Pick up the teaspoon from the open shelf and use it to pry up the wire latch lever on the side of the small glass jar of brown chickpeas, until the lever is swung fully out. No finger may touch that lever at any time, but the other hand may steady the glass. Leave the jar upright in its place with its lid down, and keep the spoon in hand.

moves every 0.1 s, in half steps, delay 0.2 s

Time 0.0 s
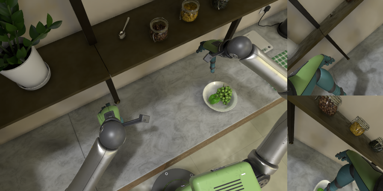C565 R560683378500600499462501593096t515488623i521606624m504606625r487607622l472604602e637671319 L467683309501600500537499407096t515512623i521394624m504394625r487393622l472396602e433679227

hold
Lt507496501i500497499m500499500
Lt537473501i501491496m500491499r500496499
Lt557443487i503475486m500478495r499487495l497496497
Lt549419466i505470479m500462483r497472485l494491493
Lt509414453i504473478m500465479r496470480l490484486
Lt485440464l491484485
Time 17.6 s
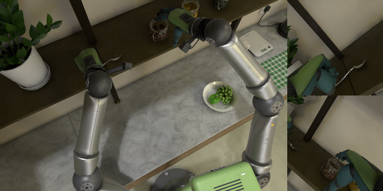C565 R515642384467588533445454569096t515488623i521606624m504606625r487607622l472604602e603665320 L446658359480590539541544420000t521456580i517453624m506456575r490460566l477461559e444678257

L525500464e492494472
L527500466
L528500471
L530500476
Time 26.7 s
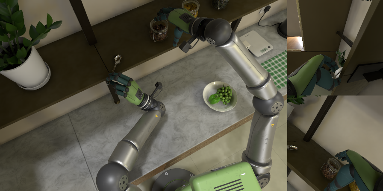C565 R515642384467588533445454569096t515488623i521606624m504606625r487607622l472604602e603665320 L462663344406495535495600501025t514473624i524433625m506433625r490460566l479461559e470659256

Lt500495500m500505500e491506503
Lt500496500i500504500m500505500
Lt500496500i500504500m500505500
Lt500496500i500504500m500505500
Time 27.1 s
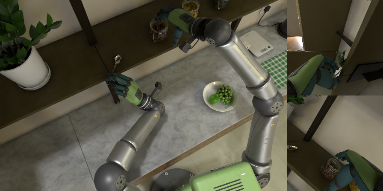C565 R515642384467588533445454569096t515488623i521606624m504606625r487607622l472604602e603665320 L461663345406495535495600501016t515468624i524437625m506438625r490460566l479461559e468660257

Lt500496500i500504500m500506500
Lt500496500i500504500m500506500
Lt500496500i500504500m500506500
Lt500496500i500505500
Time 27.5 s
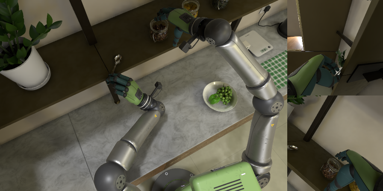C565 R515642384467588533445454569096t515488623i521606624m504606625r487607622l472604602e603665320 L461663345406495535495600501005t515464624i524442625m506445626r490460566l479461559e468660257

Lt499500500i500505500m500501499
Lt500497499i499501499m500503498
L500500500t501492497i498502498m500505497r500500498l500500499
Lt501487496i498504498m500506498r500500497l501500497
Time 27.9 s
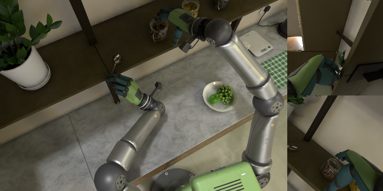C565 R515642384467588533445454569096t515488623i521606624m504606625r487607622l472604602e603665320 L461662345406495535495600501001t515462625i525445626m506448626r490460566l479461559e468660257

Lm499506497r500500497
Lr500500497l501499497
Li499505498r500500497
Lt501489496r500500497l500500498
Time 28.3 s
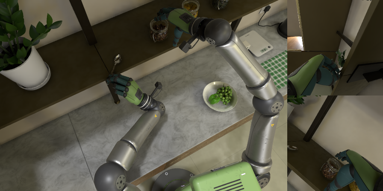C565 R515642384467588533445454569096t515488623i521606624m504606625r487607622l472604602e603665320 L461662345406495535495600501000t515461624i523445625m506449626r490460563l479461557e468660257

Lt501485494i499506497m500508496r500500497l500500498
L500494500t503474488i498511495m499513493r500499498l500500498
L500486500t504465481i497516492m498518489r500499498l500499498
L502476494e490500491
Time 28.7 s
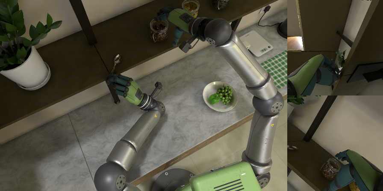C565 R515642384467588533445454569096t515488623i521606624m504606625r487607622l472604602e603665320 L461662345406495535495600501000t515461624i523446625m506449625r490460560l479460554e468660257

L505468489m498519488r500499498l500499498e481504488
L508466481i494514494e484500483
L511472476l500499499e487498481
L511480478t505466481r499499499e485502487
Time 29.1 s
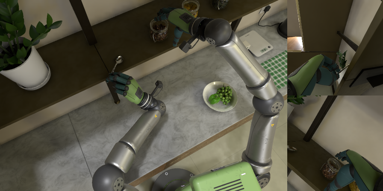C565 R515642384467588533445454569096t515488623i521606624m504606625r487607622l472604602e603665320 L462657343406495534495600501000t515460624i526448624m506448626r490459557l478459552e465660254

L506486485e487504494
Li498517492r499499499
hold
hold
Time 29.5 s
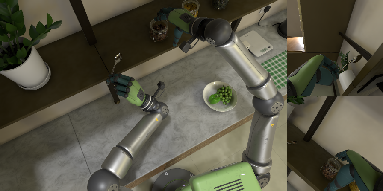C565 R515642384467588533445454569096t515488623i521606624m504606625r487607622l472604602e603665320 L464652339406495535495600501000t515459623i522446625m506449626r490458556l478458551e463661252

R496502505 L500500500
R491504510498502499500
R482508518497502497500
R474510526497502497500
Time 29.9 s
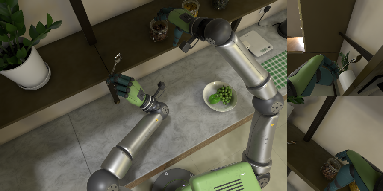C565 R515643385467588533445454569096t515488623i521606624m504606625r487607622l472604602e601665320 L464652339406495535495600501000t515459623i522446625m506449626r489457556l478458551e463661252

R471516529497504497500
R475520528497504497500 Lt504467482r500499500
R484526520
R490530512
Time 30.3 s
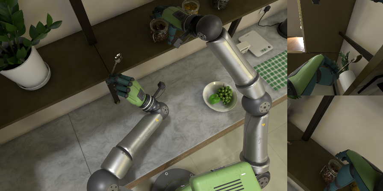C565 R509646390470590531446457572096t515488623i521606624m504606625r487607622l472604602e590668320 L464652339406495535495600501000t515459623i522446625m506449626r489457556l478458551e463661252

R498524508
R497516503
R498508501
hold
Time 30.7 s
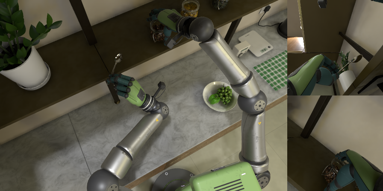C565 R508651393470590531446457572096t515488623i521606624m504606625r487607622l472604602e592669323 L464652339406495535495600501000t515459624i522446625m506449626r490457556l478458551e463661252

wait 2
Rt500502501i500498501m500497500r500497500l500498501
Rt500505501i500495501m500495500r500495500l500497502
Rt500504501m500495500r500495500
Rt500506501i500494500m500495500r500495500
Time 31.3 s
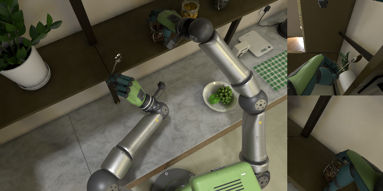C565 R507652393470590531446457572096t515490624i521603625m504604625r488604622l472603603e593669323 L464652339406495535495600501000t515459624i522446625m506449626r490457556l478458551e463661252

Rt500506500i500495500m500495500r500495500l500497502 Lt503468482i498516492m498520487
Ri500495500m500495500r500495500l500496502
Rt500504500i500495500m500495500r500495500
Rt500505500i500495500m500495500r500495500l500498501 Lt503466482i495511495
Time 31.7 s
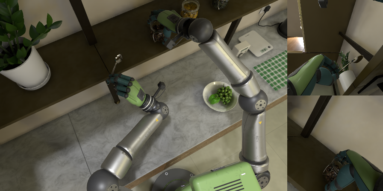C565 R507652393470590531446457572084t515498624i521596625m504597625r488597622l472599605e592669323 L464652339406495535495600501000t515460624i525448624m506448626r490457556l478458551e463661252

Rt500505500i500495500m500495500r500495500l500498501
Rt500505500i500495500m500495500r500495500l500498501
Rt500505500i500495500m500495500r500495500l501497501 Lt504467482i497514493
Rt499500500i500499500m500499500r500501500l501496502
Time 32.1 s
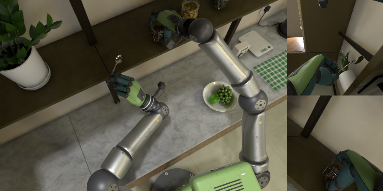C565 R507652393470590531446457572073t515502624i521589625m504592625r488592622l472596607e592669323 L464652339406495535495600501000t514459624i522446625m506448626r490457556l478458551e463661252

Rt500515500i500494500m500497500r500498500l500492502 Li498516492
Rt501531498i500486500m500494500r500496500
Rt502542493i500480499m500489499r500494500 Li501518492m498519488
Rt502540493r500494500 Lt503467482i502519491m499517489
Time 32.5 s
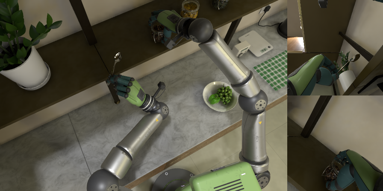C565 R507652393470590530446458572070t515504624i521587625m504591625r487591621l472589609e592669323 L464652339406495535495600501000t515459624i517446624m506450625r490457556l478458551e463661252

Rt502540491i499479497m500487498l500496500
Rt502541491 Lt502467482i499516492m498518489
Rt502541490i499479497m501486498r501494500 Li497512495m498520488
Rt502543490i499479498m501485499r501494500l501496501 Lt502467482i499514493m498520487
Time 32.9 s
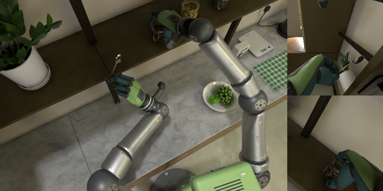C565 R507652393470590530446458572063t517507625i522583625m503589625r487589621l472586609e592669323 L464652339406495535495600501000t515459624i522447624m506449626r490457556l478458551e463661252

Li501517491
Rt501544489i498478497m501485498r501494500 Li497513494
Li497510496
Li499513494
